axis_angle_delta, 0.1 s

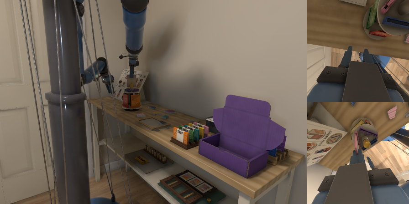R 538 227 1085, -6 5 -100, -74 -68 1, 3. L 419 318 972, 29 -8 -95, -30 -96 -1, 36. Base. Camera -573 -799 1253, 78 58 -23, 60 -80 2

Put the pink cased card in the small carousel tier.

right position: -0.1 -0.1 -0.2; rotation: -0.33 -0.73 0.60 0.1; gripper: 0.0
left position: 0.0 0.0 0.0
base: 0.0 0.0 0.0
